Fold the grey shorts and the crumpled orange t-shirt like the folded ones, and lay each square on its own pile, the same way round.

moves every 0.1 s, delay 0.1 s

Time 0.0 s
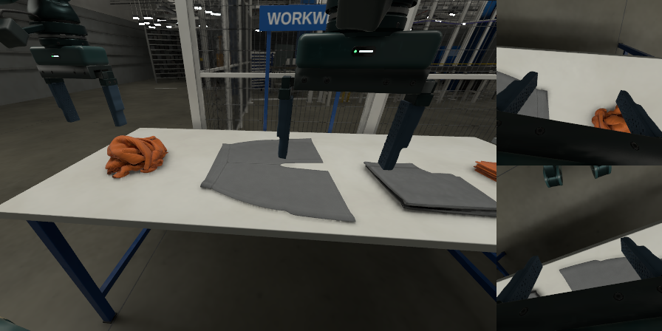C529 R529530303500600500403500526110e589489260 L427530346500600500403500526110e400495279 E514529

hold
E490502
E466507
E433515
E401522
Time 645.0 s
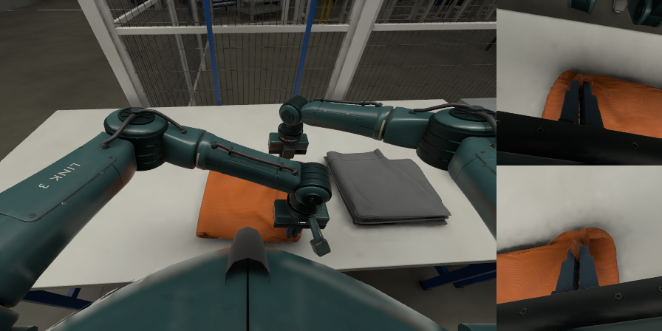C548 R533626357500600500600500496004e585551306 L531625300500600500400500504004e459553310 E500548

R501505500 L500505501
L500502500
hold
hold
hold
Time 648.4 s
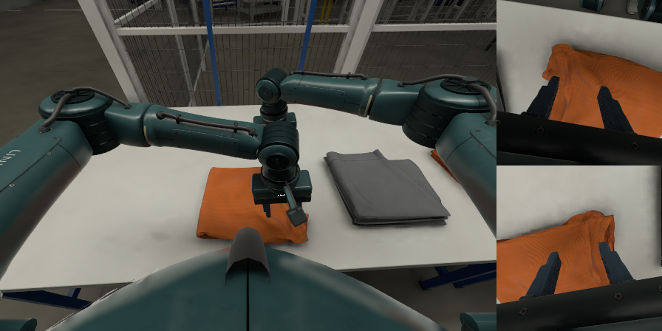C548 R524607355516599500599484496054e575541310 L522606305516599499401516504054e439545312 E500548

R480500498500500495500 L481500504500500494500
R482502498499500495500 L483501503499500495500
R483502499499500495500 L484502503499500496500
R484503498500500496503 L484503503500500495503
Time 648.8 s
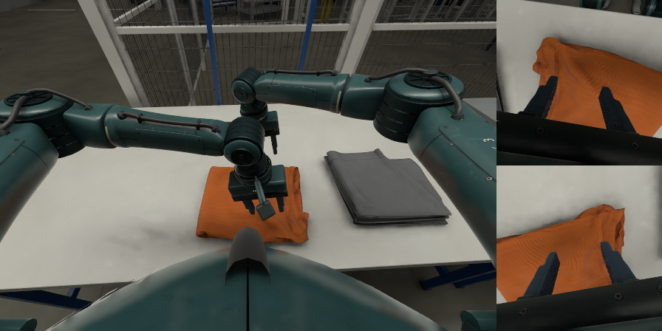C548 R516606354523597499597477496058e562540312 L514605307524597499403524504058e425546310 E500548

R485503498500500496500 L484503503500500496500
R485503499500500496500 L485503503500500496500
R485504499500500496500 L486504503500500496500
R486504499500500496500 L487504502500500496500
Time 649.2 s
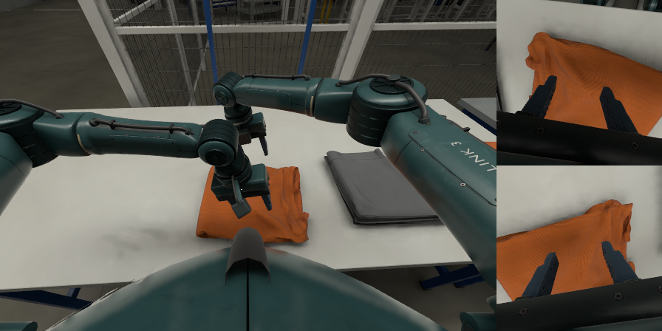C548 R509608354531595498595469496061e551541311 L506606308531595499405531504061e415548306 E500548

R492503499 L492502501
hold
hold
R500500500 L500501500
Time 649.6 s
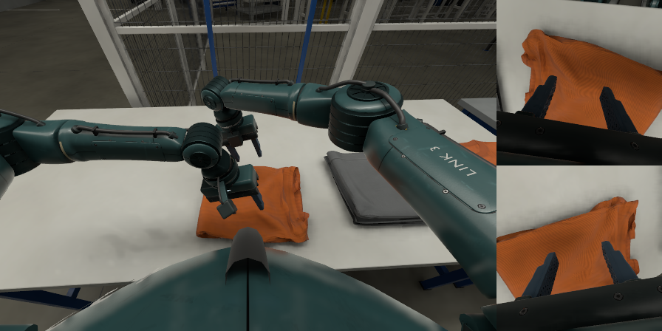C548 R505609353534594498594466496061e546543310 L503607309534594499406534504061e410549303 E500548

hold
hold
hold
R499500500
hold
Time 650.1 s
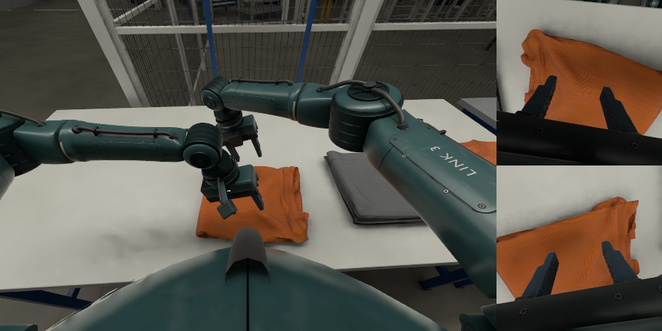C548 R505609353534594498594466496061e545543310 L503607309534594499406534504061e410549303 E500548

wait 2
B500501500
B500506500
B500512500
B500519500
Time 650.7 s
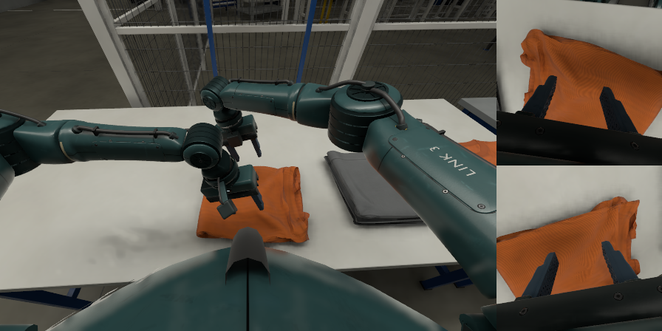C548 R504609353534594498594466496061e545543310 L503607309534594499406534504061e409549303 E500548

B500524500
B500528500
B500531500
B501534500
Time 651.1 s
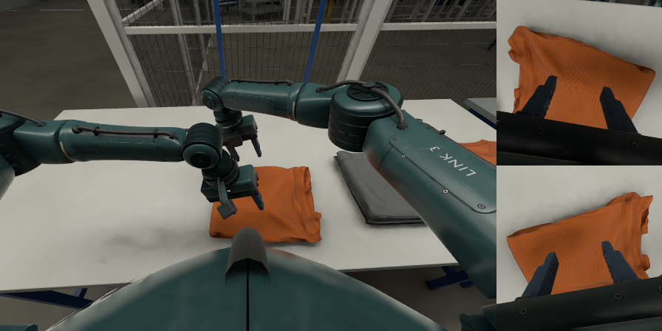C548 R505609353534594498594466496061e543543310 L503607309534594499406534504061e408549303 E500548

B501534500
B500534500
B500531500
B500528500
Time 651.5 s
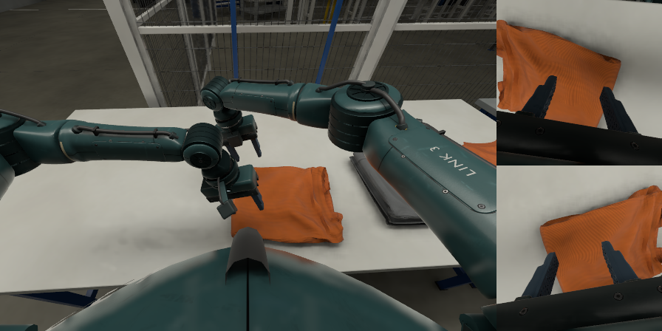C548 R505609353534594498594466496061e545543310 L503607309534594499406534504061e410549303 E500548

B500524500
B500519500
B500513500
B500507500
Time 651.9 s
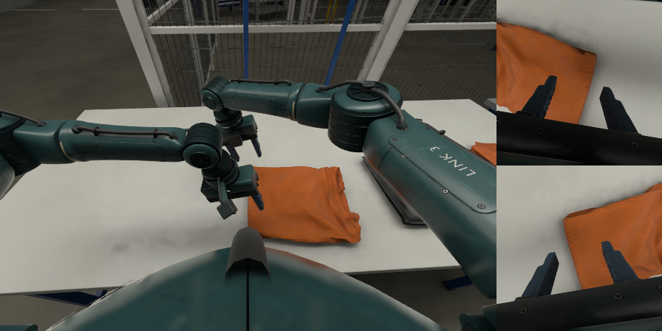C548 R505609353534594498594466496061e544543310 L503607309534594499406534504061e409549303 E500548

hold
hold
hold
hold
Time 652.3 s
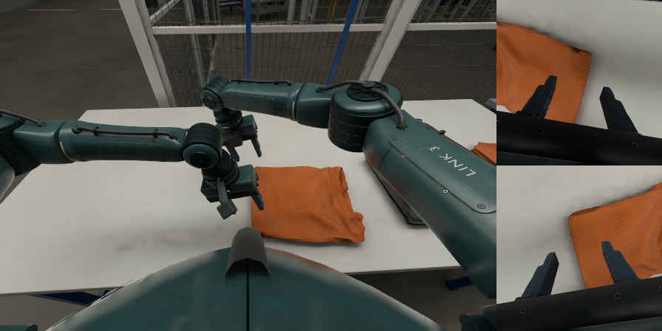C548 R505609353534594498594466496061e545543310 L503607309534594499406534504061e410549303 E500548

hold
R503503500500500499500 L502503500500500499500
R506507500500500497500 L505507500500500497500
R507509500500501496500 L506509500500501497500
R507510500500501497503 L506510500500501497503
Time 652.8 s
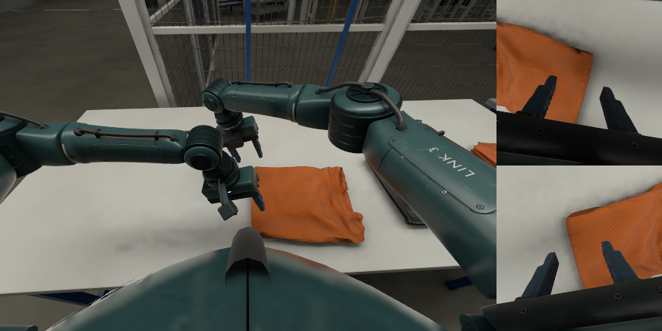C548 R506610353535594498594465496061e545544310 L503608309535594499407535504061e410551303 E500548

R508511500500501496500 L507511500500500496500
R509513500500500495500 L507512500500500495500
R507514499500500495500 L506513500499501495500
R506515500500501496500 L506515500499501495500
